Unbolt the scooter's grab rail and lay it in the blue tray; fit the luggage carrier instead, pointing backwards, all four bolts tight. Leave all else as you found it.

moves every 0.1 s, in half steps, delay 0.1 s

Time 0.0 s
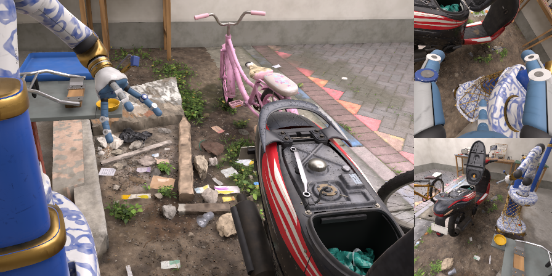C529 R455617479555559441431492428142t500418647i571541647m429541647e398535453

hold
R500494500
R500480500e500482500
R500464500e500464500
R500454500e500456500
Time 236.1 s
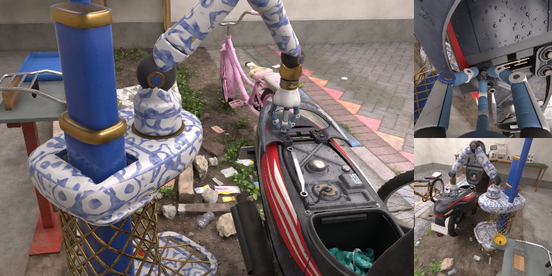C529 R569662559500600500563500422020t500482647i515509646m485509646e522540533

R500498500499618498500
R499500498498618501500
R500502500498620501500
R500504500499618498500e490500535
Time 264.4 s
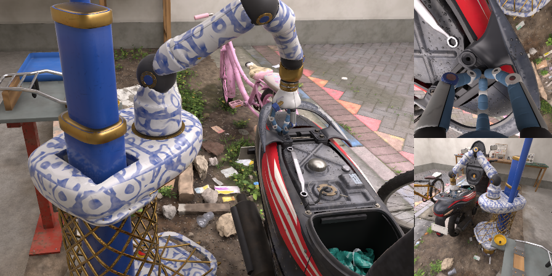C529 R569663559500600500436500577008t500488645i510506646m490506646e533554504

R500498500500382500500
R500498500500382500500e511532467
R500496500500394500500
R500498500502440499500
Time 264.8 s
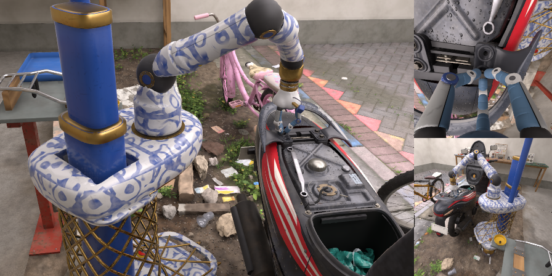C529 R569663559500600499400500500008t500488645i510506646m490506646e535560498

R500498500
R500498500500498500500i489494494m510493494
Rt500505498i492496496m507494496
Rm506494496
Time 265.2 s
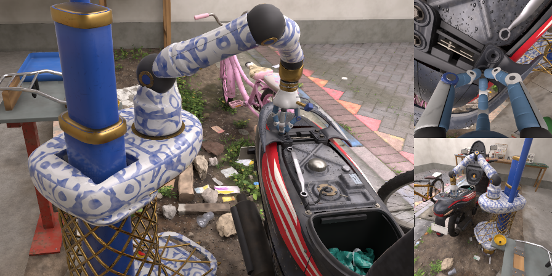C529 R569663559500600500402500483008t500488645i510505646m490506646e535561498

Rt500503498i495497497m504496497
Rt500501499i499499499m501499499
Rt500500499i501500500m500501500
Rt500499500i501501500m499501500
Rt500498500i501501500m498501500
Rt500497500i502501500m498501500
Rt500498500
Ri503502500m498501500
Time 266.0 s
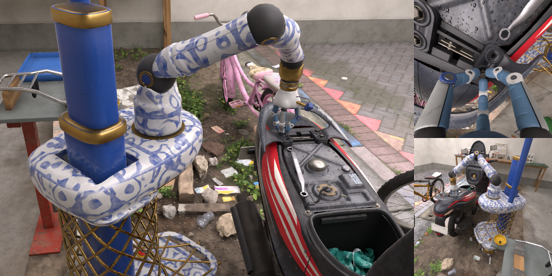C529 R569663559500600500401500483015t500484646i513507646m487508646e535561498

R500498500500514500500t500499501m497501500
R500492500500560500500t500498501
R500488500500600500500i501501500
R500490500500616500500e487468525
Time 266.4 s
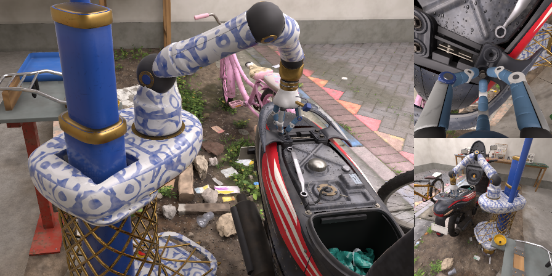C529 R569662559500600500401501513019t500482646i515508646m485509646e533556501

R500492500501618502500e487472525
R500496500501620502500e486470530
R498498501498620501500
R500500500498620501500
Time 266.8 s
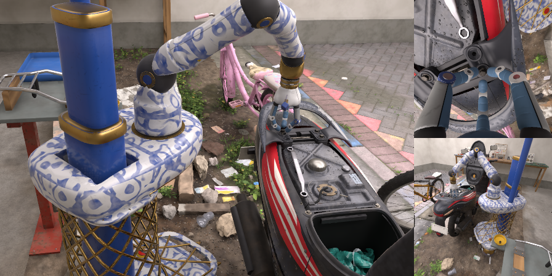C529 R569661559500600500447500585020t500482647i516509646m484509646e530550507

R500500500500620500500e486478533
R500498500500618500500
R500498500498620501500
R500500500498620501500
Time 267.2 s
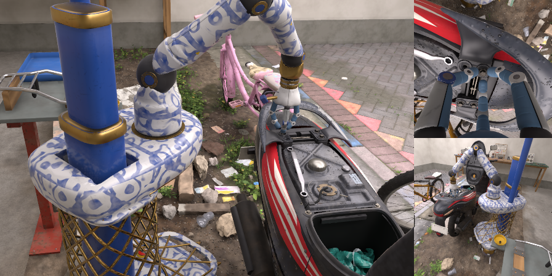C529 R569661559500600500534500594020t500482647i516509646m484509646e527545515

R500500500500618500500e488484535
R500500500500618500500
R500500500498620501500
R500500500498620501500
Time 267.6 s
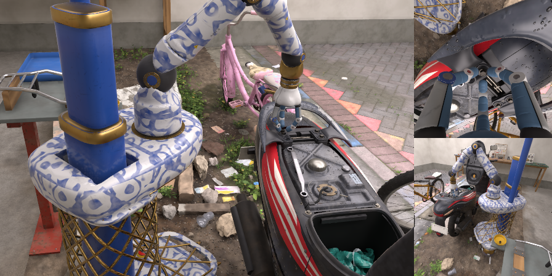C529 R569661559500600500595500532020t500482647i516509646m484509646e524542523

R500498500499620498500e488488532
R497500500499618498500
R499500498500616500500
R500500500500618500500
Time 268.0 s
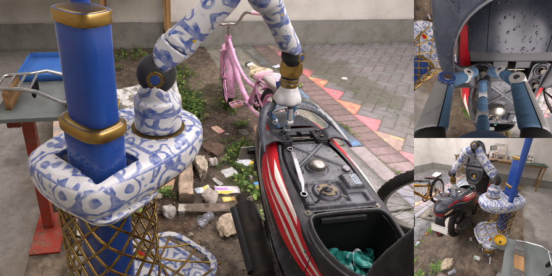C529 R569661559500600500584500446020t500482647i516509646m484509646e522539531

R500500500498620501500
R500500500498618501500e488498532
R500500500499618498500
R500500500499618498500
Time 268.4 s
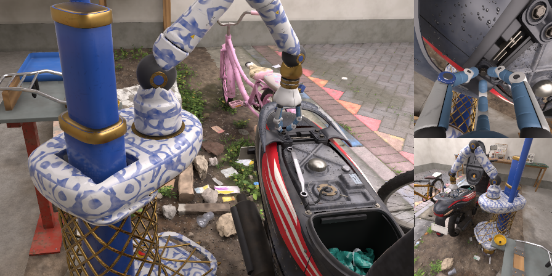C529 R569661559500600500510500400020t500482647i516509646m484509646e519539538

R500502500497618500500
R500506500498620501500e495504534
R500508500500602500500
R500508500499558498500
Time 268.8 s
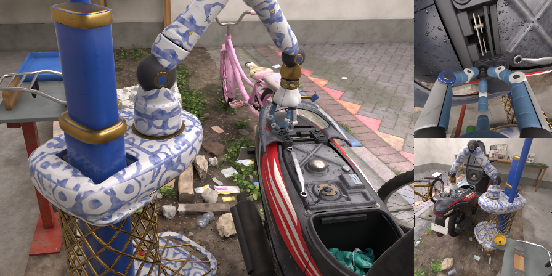C529 R569662559500600500429500429020t500482647i516509646m484509646e517539545

R498508501t500504500i497498500m502499500
R500504500500502500500t500505500i496498500m503498500
Rt500505500
Rt500504500i496498500m503498500
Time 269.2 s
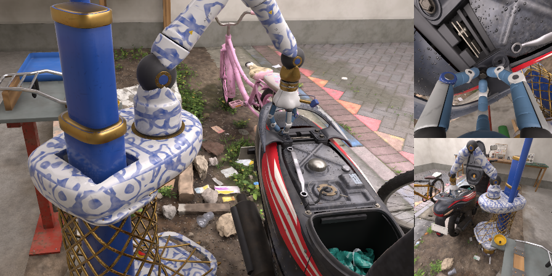C529 R569663559500600500419500442015t500485647i513508646m486508646e517540547

Rt500500499m503498500
Rt500502499i498499499m501499500
Rt500506497i493496496m506497497
Rt500511495i489493492m510494493
R500500500500484500500t500511495i487492492m512493493
R500500500500440500500t500508496i491494494m508495495
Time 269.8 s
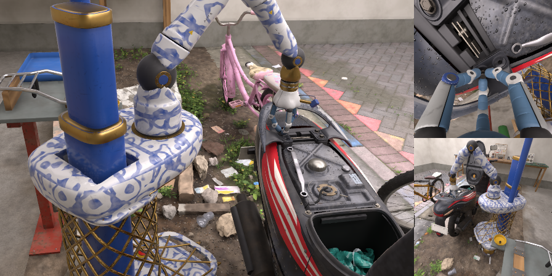C529 R569663559500600500422500438009t500488646i511506646m489506645e518540546

R499498498500400500500i492495495m507496496
R499498498500384500500t500508496i491494494m509496495e513498460
R498498501501382502500t500509496i491492495m511497495
R497498500501382502500t500510495i491491494m512497494
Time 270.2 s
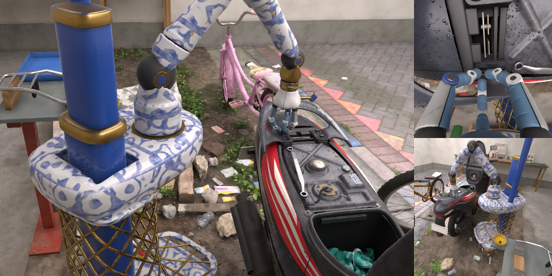C529 R569663559500600500480500402008t500488646i509507645m489504645e520540539

R497498500501382502500
R499498498501380502500i490491493
R499498498503382500500e513506460
R500498500502382499500
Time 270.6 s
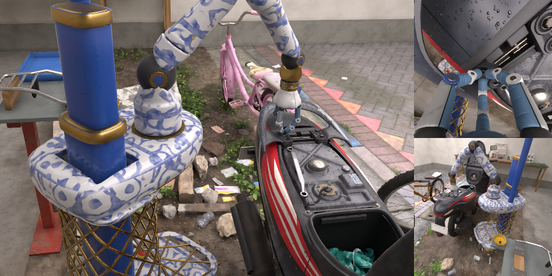C529 R569663559500600500564500423008t500489646i510507645m489505645e523540532

R500498500500382500500
R500498500501380502500e516512457
R500498500501380502500
R500500500500382500500t500509496i491490494m512497494
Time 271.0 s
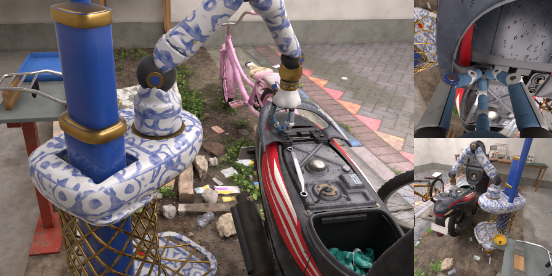C529 R569663559500600500599500514008t500489646i510507645m489505645e525542524

R498500501500382500500e516516460
R500500500501382502500
R500500500503380500500
R498498501502382499500
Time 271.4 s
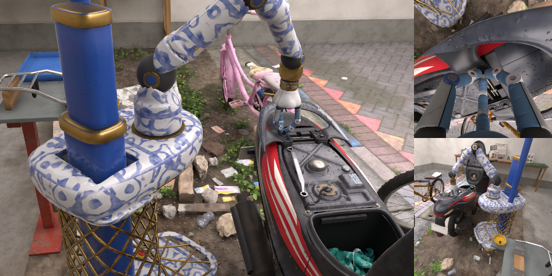C529 R569663559500600500560500580008t500489646i511506646m490506645e529546515

R497498500500382500500e514522461
R498500501500382500500
R500500500500382500500
R500496500500380500500
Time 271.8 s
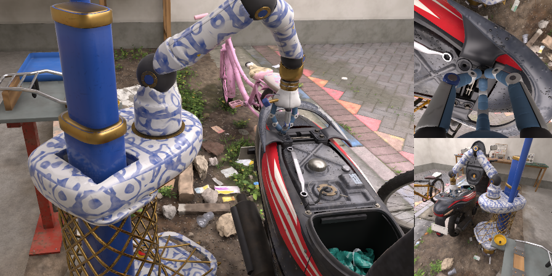C529 R569663559500600500476500597008t500489646i510505646m490506645e531551507

R500494500500382500500e511530461
R500492500500382500500t500509495i489492493m510496494
R500490500500382500500
R497486500500380500500
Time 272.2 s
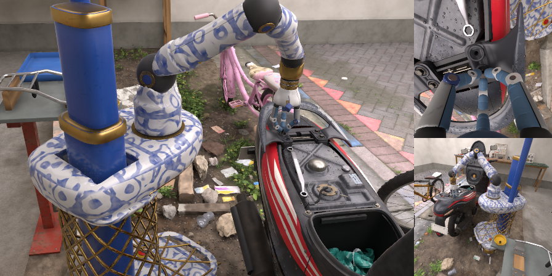C529 R569661559500600500405500531008t500489646i511506646m490506645e533557500

R499484498500396500500e504522470
R500482500500440500500
R500482500
Rt500507497i492493495m507497497
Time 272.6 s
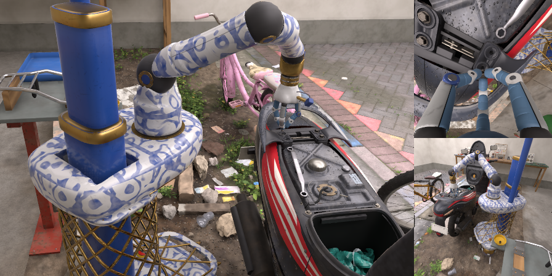C529 R569658559500600500401500483008t500489646i511506646m490506645e533559496

R500496500t500506497i493494495m506498497
R500500500501500502500
hold
Rm506497497
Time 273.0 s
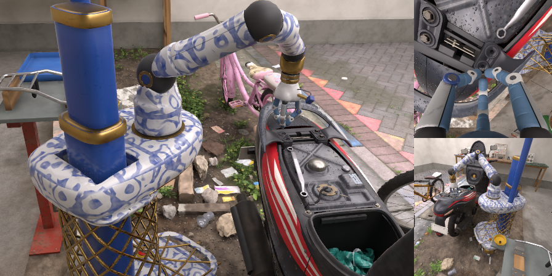C529 R569657559500600500402500483008t500488646i511506645m490506645e533559496

hold
hold
R500500500
hold
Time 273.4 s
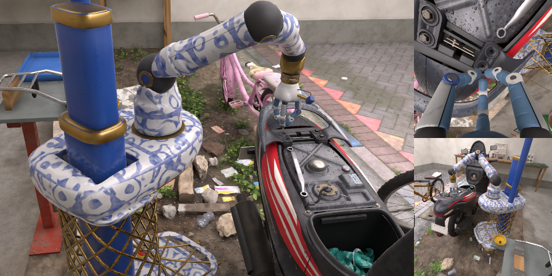C529 R569657559500600500401500483008t500488646i511506645m490506645e533559496

hold
R498488504500508500500
R495474510500518497500
R489458520502522493500
R482446531508522488500
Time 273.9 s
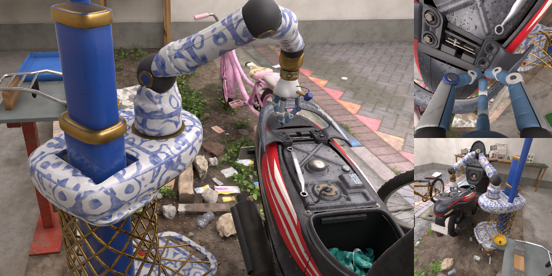C529 R568652562502600501400502494008t500488646i511506645m490506645e531554498

R474440549513522481500
R466442564517522477500e450440519
R456456580523522478500e453444528
R447470588528524481500t500508496i491494495m507497496e454446542
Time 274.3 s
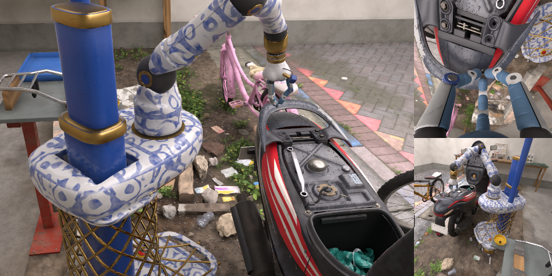C529 R560640578521597513403519514008t500488646i511506645m490506645e521542502

R438480593531524484500t500509495i490493494m509496495e452448555
R431488594532522488500t500510495i489492494m510495495
R424492590533522495500i489492493
R419494586535522501500t500509495
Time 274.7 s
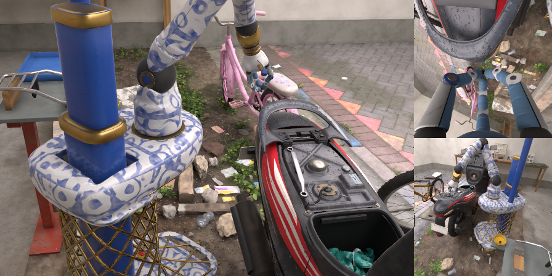C529 R544637598532589531409521536008t500489646i510506645m490506645e509530517

R416496580531520508500m510495494e456472562
R413496573524520516500e475488548
R407496570520522523500
R402496564515520524500
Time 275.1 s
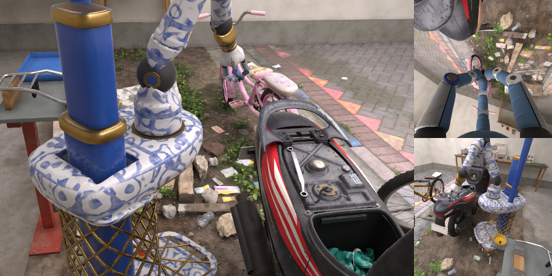C529 R527636613529587541414505550008t500489646i510506645m490506645e501526529

R399498558515520524500
R396498553514522525500e487500537
R392500546512522526500e492502533
R392500540511520528500
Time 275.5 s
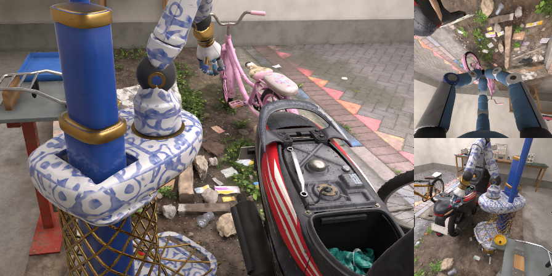C529 R501636626519587546426482564008t500489646i510506645m490506645e498526537

R390502532511520528500
R388502526509520529500
R384502519506520529500e481502533
R384502513504520529500e485504534
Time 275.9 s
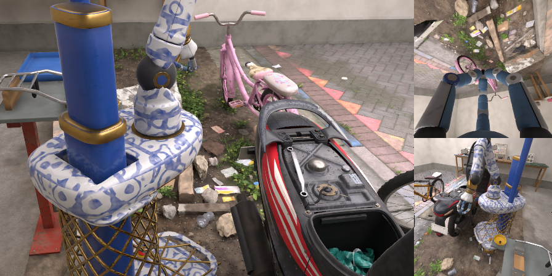C529 R480636631510587549440466572008t500489646i510506645m490506645e493526545

R385504507502520530500e485506534
R385506502498520528500e487508537
R387506495488522526500e499518548
R383506487478522527500
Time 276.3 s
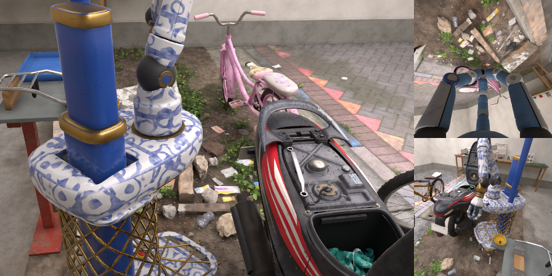C529 R454637631500589546460458581008t500489646i510506645m490506645e490528554

R384506482471522522500
R387508476469520516500
R387512471468522512500e476538576
R393518468467522508500e463544580
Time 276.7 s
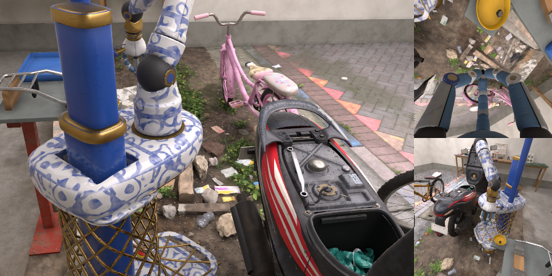C529 R429639626495596526480474594008t500489646i510506645m490506645e487535569

R407528472466522500500e452550579
R417538477468522496500m510496495e442556579
R432550485475522495500e441556570
R445558492483522496500e443554557
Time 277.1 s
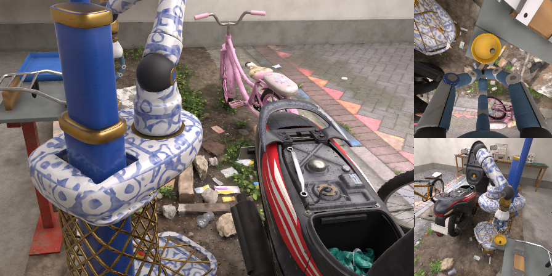C529 R410648620499600504497496600008t500489646i510506645m490506645e475546586

R459558498492520497500
R470550502499518498500
R481534503501512502500
R489522502
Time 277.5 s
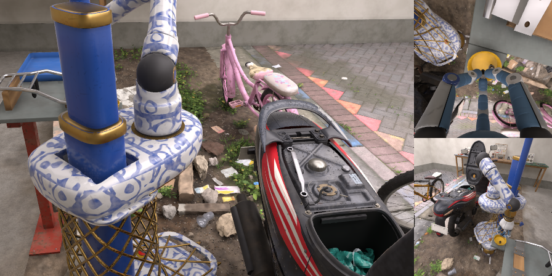C529 R403658620500600500510500600008t500489646i510506645m490506645e466554592

R493512501t501507496i491493494m509497496
Rt500506497i492494495m506499497
hold
hold
Rm507498497
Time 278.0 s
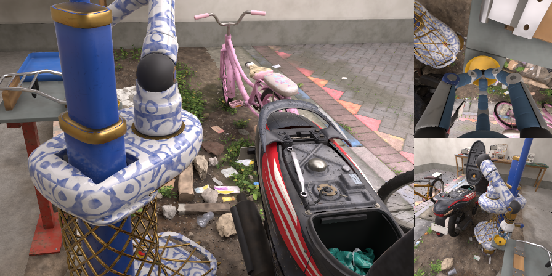C529 R402660620500600500510500600008t500489646i510506645m489506645e466555593

hold
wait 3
R500508500
R500516500
R500526500
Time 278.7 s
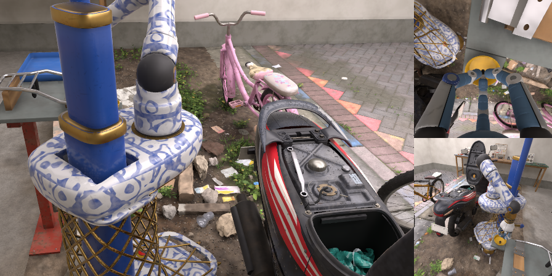C529 R402661620500600500510500600008t500489646i510506645m489506645e465556593

R502532499
R500528497
R500520497
R500510500
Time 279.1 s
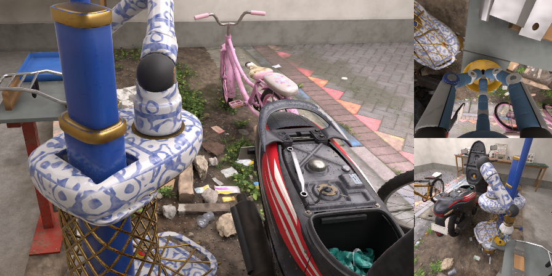C529 R403667620500600500510500600008t500489646i510506645m489506645e464558595

hold
R500500500
hold
Rt500505498i494495496m506498497
R500502500t500504498i495495497m504499498
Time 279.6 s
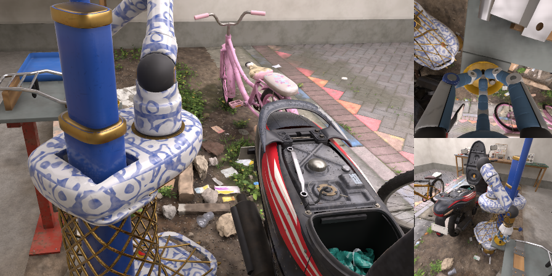C529 R402668620500600500510500600008t500489646i510506645m489506645e464559595

R500504500t500503499i496496498m503500499
R500506500m502500499
R500508500t500502499i497497498
R500508500i496496498m501500500
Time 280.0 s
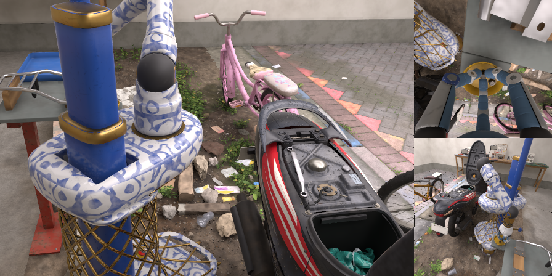C529 R402669620500600500510500600009t500488646i511506646m489507645e463559596

R500500500i496497498
hold
Rm502499499
hold
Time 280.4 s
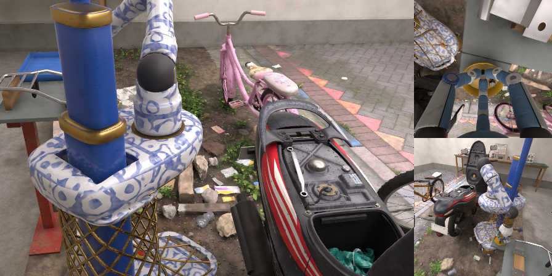C529 R402670620500600500510500600010t500488646i510506646m488507646e463559596

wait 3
R502500499t500501499i499499499m501500499
Rt500499500i501500500m499500500
Rt500499500i501501500m499501500
Rt500498500i502501500m498501500
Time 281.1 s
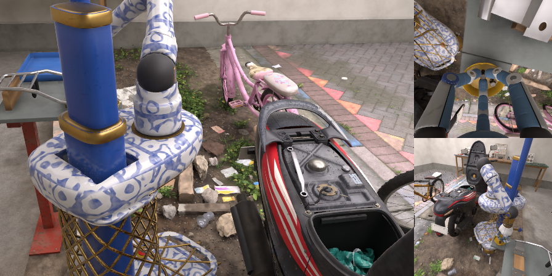C529 R403670620500600500510500600011t500487646i511507646m488507645e463559595

Rt500498500i502501500m498502500
Rt500497500i502501500m498501500
Rt500497500i503501500
Ri502501501m498500501
Rt500498501i502501501
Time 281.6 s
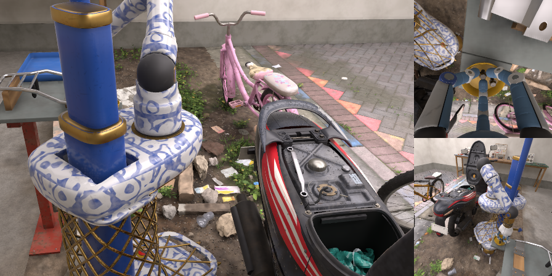C529 R402670620500600500510500600020t500482647i515509646m485509646e463559596

Rm499501501
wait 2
R500494500m499500500
R500488500
R500482500
R500478500
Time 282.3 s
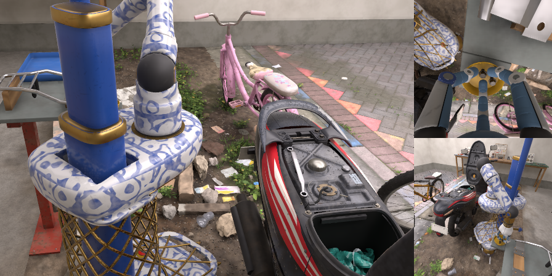C529 R402668620500600500510500600021t500482647i515509647m484509647e464558595

R500476500
R500474500500504500500
R502470499499518498500
R504466499500532500500t500498500i502501500m499501500
